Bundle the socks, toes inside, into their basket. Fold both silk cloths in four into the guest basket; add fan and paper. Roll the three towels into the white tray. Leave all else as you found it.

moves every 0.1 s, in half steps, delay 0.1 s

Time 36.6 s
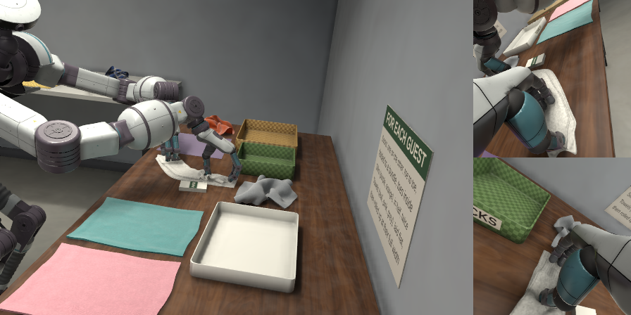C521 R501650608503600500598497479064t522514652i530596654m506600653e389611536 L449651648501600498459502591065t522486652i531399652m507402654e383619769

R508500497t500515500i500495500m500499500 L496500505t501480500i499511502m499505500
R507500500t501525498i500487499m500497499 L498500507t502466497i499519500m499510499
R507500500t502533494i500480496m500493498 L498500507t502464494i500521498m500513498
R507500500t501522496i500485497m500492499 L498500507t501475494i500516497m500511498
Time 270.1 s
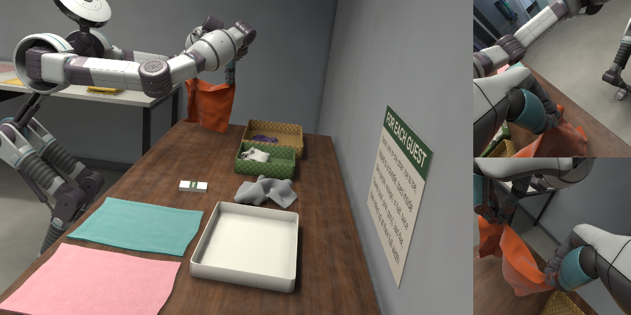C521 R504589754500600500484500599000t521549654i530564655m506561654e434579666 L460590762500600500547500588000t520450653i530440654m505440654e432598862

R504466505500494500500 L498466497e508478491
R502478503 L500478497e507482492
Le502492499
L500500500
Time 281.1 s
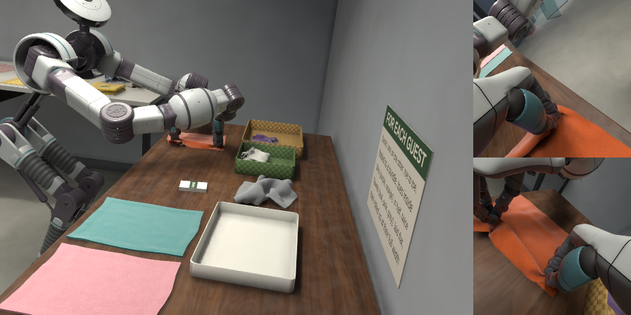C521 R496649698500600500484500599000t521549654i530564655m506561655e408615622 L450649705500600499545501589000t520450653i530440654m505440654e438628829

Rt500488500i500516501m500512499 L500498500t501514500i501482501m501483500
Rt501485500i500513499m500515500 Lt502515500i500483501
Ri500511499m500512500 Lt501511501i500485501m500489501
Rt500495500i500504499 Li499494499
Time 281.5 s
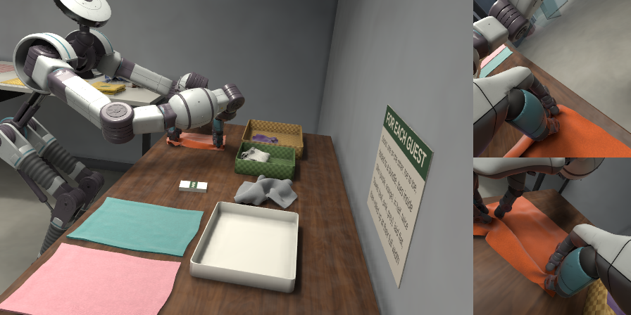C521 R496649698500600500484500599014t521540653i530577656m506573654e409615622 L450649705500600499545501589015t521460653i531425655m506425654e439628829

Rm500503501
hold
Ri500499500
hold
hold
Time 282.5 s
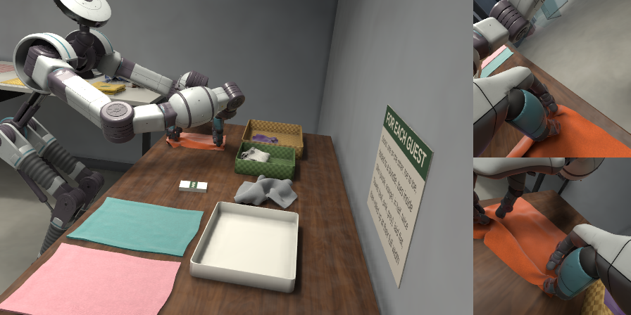C521 R496646698500600500484500599015t521540653i530575655m506575655e409614622 L450647705500600499545501589014t522458654i530423655m506425655e439627829

R502484499500502500500t501512497i500492498m500495498 L499484498500498500500t501488496i500509497m500504498
R501486492500512500500t500502500i500499500m500499500e493490485 L497484492500490500500t500499500i500501500m500501500
R501486484500524500500t500505498i500497499m500498499e482494473 L496488485500480500500t499502501i500500501
R501488479500530500500t499495502i500503501m500501501e476496468 L495488481500474500500t499506502
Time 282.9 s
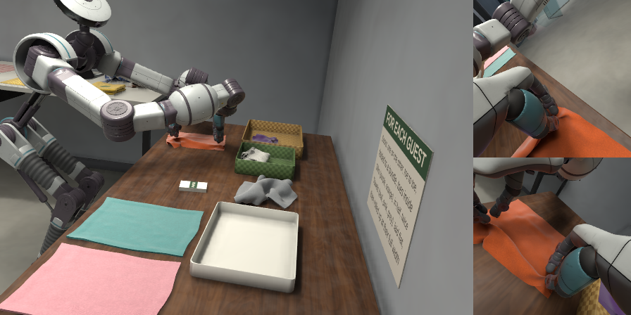C521 R497643697500600500489500599004t522547652i530570654m506571654e408613620 L449644704500600499541501591003t522452652i530429654m506428654e440626829

R501488479500532500500t500497501i500501501e476496468 L494486479500472500500
R503490478500532500500i500502501 L493486480500474500500
R503488480502530499500m500501500 L493488480500474500500e506488498
R504488479502530499500 L495488481500474500500
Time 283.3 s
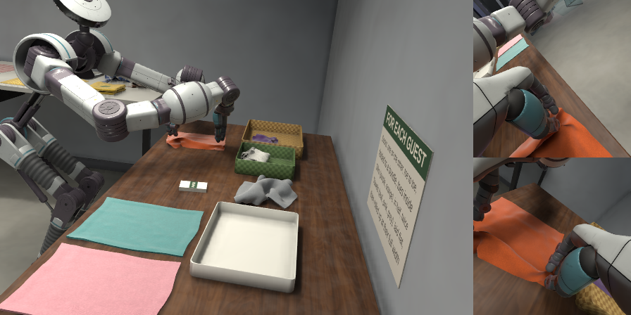C521 R497641692500600500512500599008t522544653i530572655m506572655e403612614 L448641700500600500523500597008t521456653i530428655m506427655e441624828

R503488480502530499500 L495488481500472500500
R501490479500532500500 L495488481500472500500
R501488479500532500500 L493486480499474498500
R503488478500532500500 L495486481499474498500
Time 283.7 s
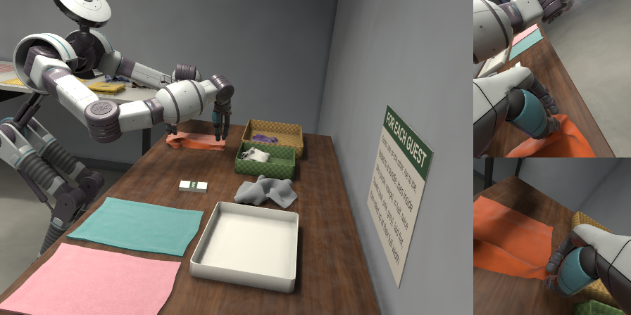C521 R497638688500600500533500594008t522544653i530572654m506572654e398611609 L447638696500600500504500600008t521456653i530428655m506427655e442622827

R503488480500528497500 L494488482499474498500
R501492489500518497500 L497494490500484500500
L499498496500494500500
hold
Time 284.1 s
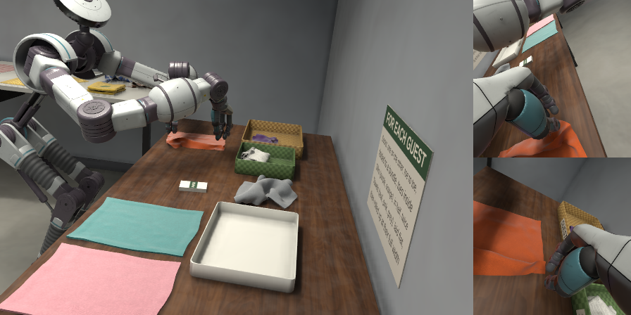C521 R498636685500600500548500587008t522544653i530572654m506572654e395611606 L446636693500600500490500599008t521456653i530428655m506427655e443622825

L500500500
R497502500
R488504504504494499500e492500493 L499504498504504499500
R479510509509488498500 L502510499510508500500
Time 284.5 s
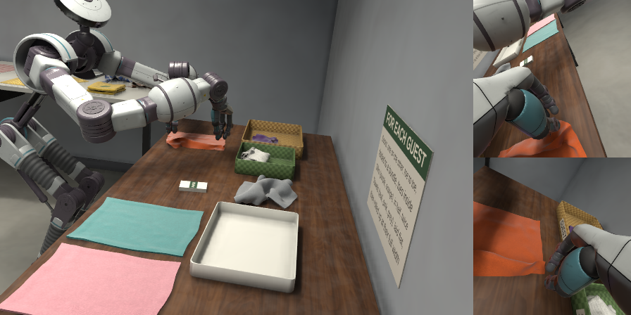C521 R498637685501600500548499588008t522544653i530572654m506572654e394611605 L446636693500600500489500599008t521456653i530428655m506427655e443622824

R473512511510486497500 L505512496513510500500
R472514509512486496500 L506514498513510500500
R471512512512486496500 L503512498511510501500
R471514512512484496500 L504512499511510501500
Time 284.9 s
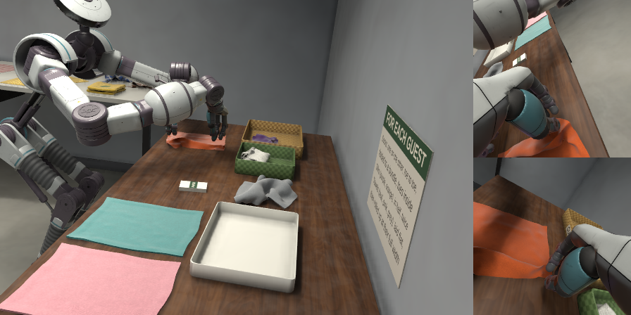C521 R492639688503600508539492592008t522544653i530572654m506572654e390615603 L447639693500600508496492600008t521456653i530428655m506427655e444619820

R473514513512484496500 L503510498513510500500
R473514511512486496500 L505512496513510500500
R471514512510486497500 L505512496512510499500
R473514511510486497500 L503512498510508500500
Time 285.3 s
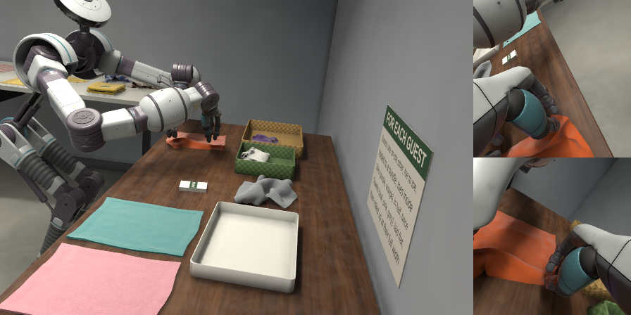C521 R487642690505599516529483594008t522544653i530572654m506572654e386620601 L448641693501599517504483599008t521456653i530428655m506427655e446617816

R480512510507490500500 L502512499507506500500
R485512507 L500514500503502500500
R489512506 L501514502
R488512504 L501512502
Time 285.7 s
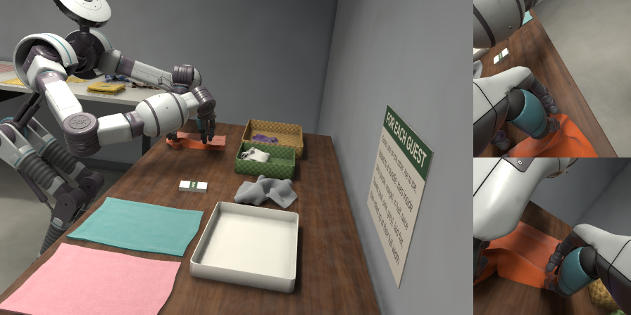C521 R483644692505598520523479595008t522544653i530572654m506572654e384622601 L448644693501598520507479598008t521456653i530428655m506427655e446617814

R490514503 L500512500
R490512503 L499512498
R491512504 L500512500
R491510504e492498493 L500510500
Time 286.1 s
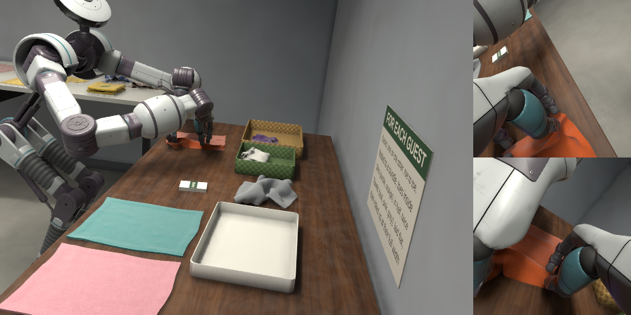C521 R481646693505598520524479595008t522544653i530572654m506572654e382623601 L448646693501598520507479598008t521456653i530428655m506427655e446618814

R494508502 L500508500
hold
hold
hold
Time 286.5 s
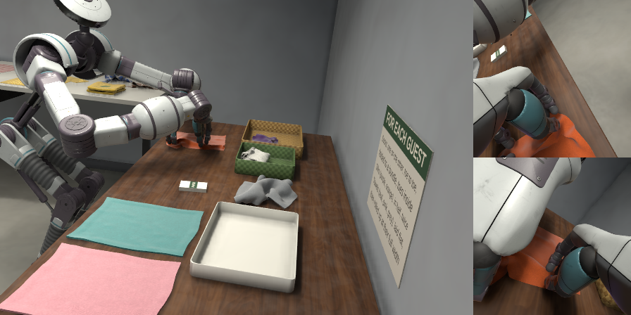C521 R479648694505598520524479595008t522544653i530572654m506572654e382623600 L448648693501598520507480598008t521456653i530428655m506427655e445619815

R500504500 L500506500
R500510500 L500512500
R500514500 L500516500
R500514500 L501514502
hold
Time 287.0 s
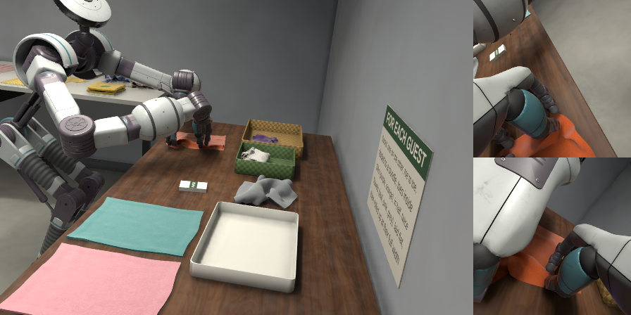C521 R479650694505598520524479595008t522544653i530572654m506572654e381624600 L448650692501598520507480598008t521456653i530428655m506427655e445621815

L500504500
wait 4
Rt500498501
L500504500i500499500
Rt499498501
L501502502
R500506500
Rt500497500 L500502500
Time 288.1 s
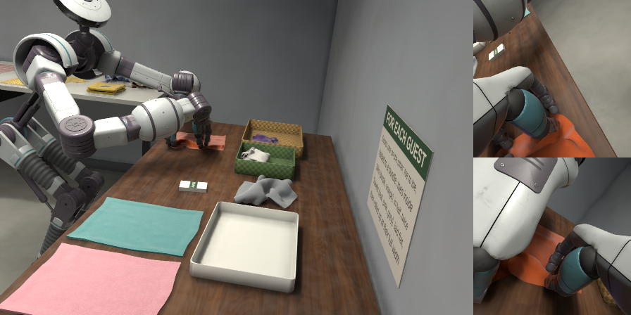C521 R479650694505598520524480595008t521545653i530572654m506572654e381624600 L448651693501598520507480598008t521456653i530428654m506428655e445621815

R501506494 L496502495i500499500e502492496
R500506487 L493502490
R499506483 L490502487
R499504483t499496501 L489502486
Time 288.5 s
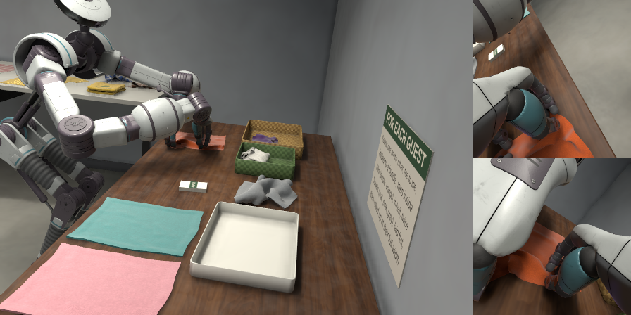C521 R479650692505598520524479595007t522545653i530572654m506572654e381624600 L447651692501598520507480598008t521456653i530428654m506428655e445620814

R501504484 L489502486
R502504483 L489502486
R501504482t499495501 L487502487i500499501
R499504483 L487502487
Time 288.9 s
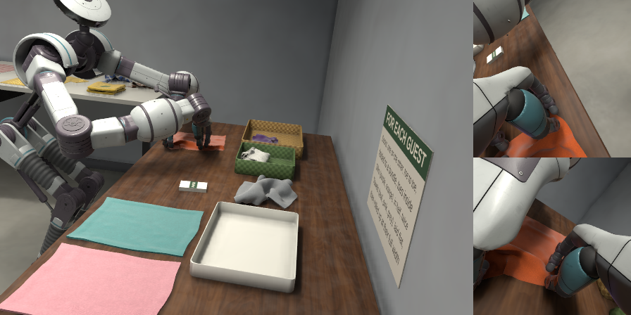C521 R480650689505598520524479595007t522545653i530572654m506572654e379624599 L445651689501598520507480598008t521456653i530428654m506428655e445620812

R499504483t499495502 L489502486
R499506483t499495502 L490502487
R500506480 L490502487i501497501
R500506480 L489502486
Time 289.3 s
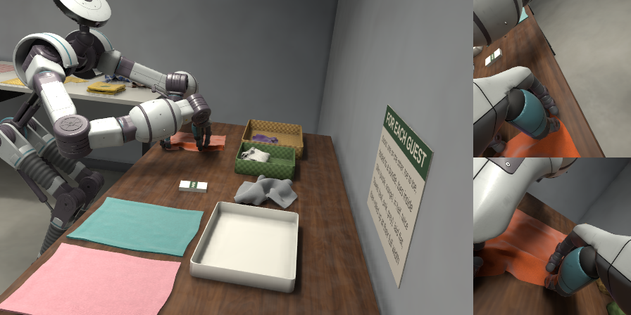C521 R479650686505598520524479595006t522546653i530572654m506572654e378623598 L442651686501598520507480598007t521456653i530429654m506428655e446621809

R500506480t499493501 L489502483
R501506482t499493501 L492502483i500496501
R503506480t499492501 L492502483
R501506479 L492502483
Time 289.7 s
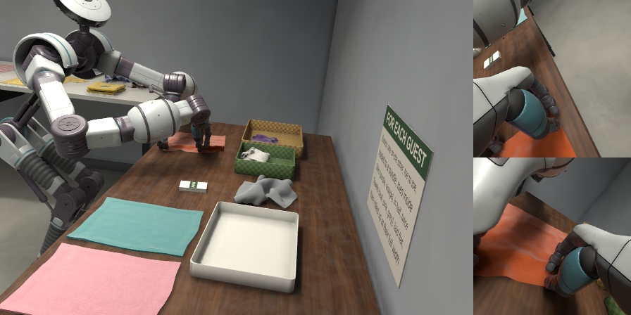C521 R479650682505598520524479595008t522544653i530572654m506572654e377623597 L440651683501598520507480598008t521456653i530429655m506428655e446621805

R501506479 L491502482
R500506480 L491502482
R500506480 L491502482
R499506478t499494502 L491504482
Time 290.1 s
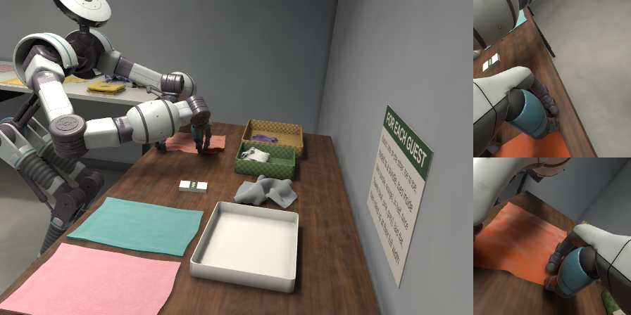C521 R480650679505598520524479595009t521543653i530572654m506572654e376623596 L438651680501598520507480598008t521456653i530428655m506428655e446621803

R500506477 L491504482
R501506479e491494492 L491502482i500496501
R501508479e495494494 L491502482
R503508480t499494501e492496493 L492502483
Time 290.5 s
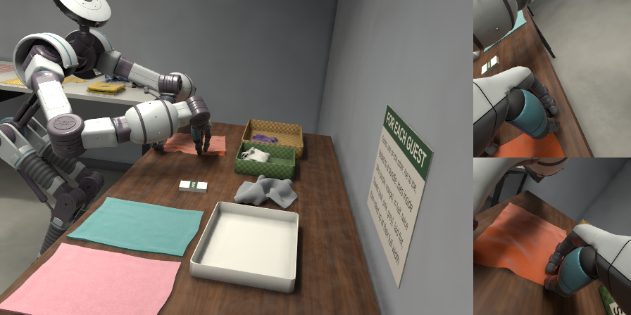C521 R480650675505598520524479595009t522544654i530572654m506572654e374622595 L436651676501598520507480598008t521456653i530428655m506428655e446621799

R500508487 L494504489
Rt498494501
R500506497 Li499497501
R500506497t498493501
Rt498491501i500502500m500502500 L502502499t500502500i500495501m500498500
R500498497t499487501i500505500m500505500 L502496499t500505500i500491500m500495500
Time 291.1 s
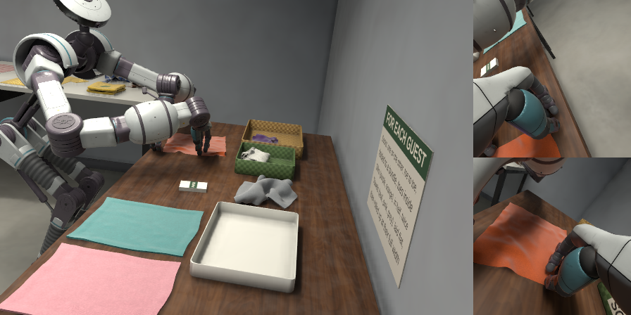C521 R480650673505598520524479595008t521544653i530572654m506572654e374621594 L435651674501598520507480598008t521456653i529428655m506428655e446621797

R500490497t499482501i500508500m500508500 L502488499t500508500i500486500m500492500
R502484499t500480500i500511500m500510500 L500482500t500510500i500485499m500490500
R500480500i500511500m500511500 L500478500t500511500i500491500m500489500
R498478501t501495499i500512500m500512500 L500478500t500512500i501493500m500489500
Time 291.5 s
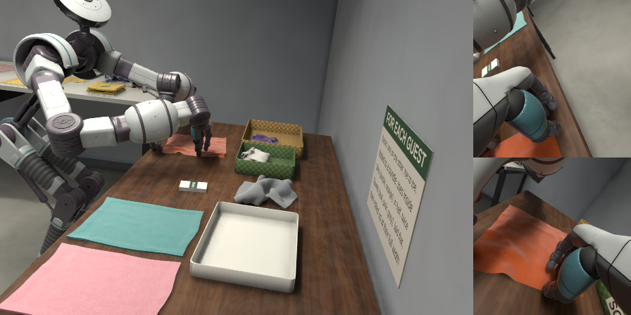C521 R480647673505598520524479595037t520525654i530582654m506582654e374621594 L435648674501598520507480598029t521465653i529413654m506418655e447620796

R498480501500502500500i500509500m500510500 L502478503500498500500t500511500i500495500m500490500e505482504
R497482500498510501500i500506500 L511480517497488500500t500507500
R496484498496518501500 L520482535496478498500i500498500
R494484499494524502500 L522486546494474499500
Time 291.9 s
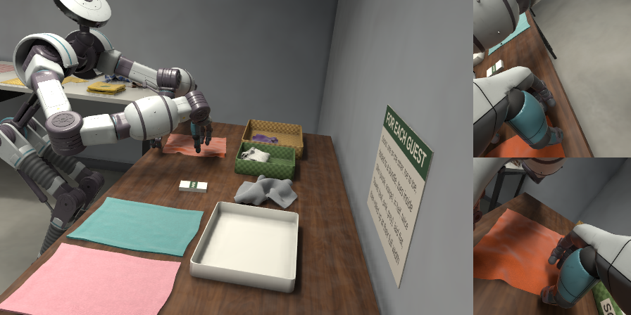C521 R480644673505598520526480594050t521523653i530592654m506593654e374619593 L436644675501598520504480598048t521476653i530407654m506408655e447617798

R496484501494524502500 L524484547494472499500
R496484501495524504500 L524486545494472499500
R496486498495524504500 L524484545493472498500
R496486498494524502500 L524486545493472498500
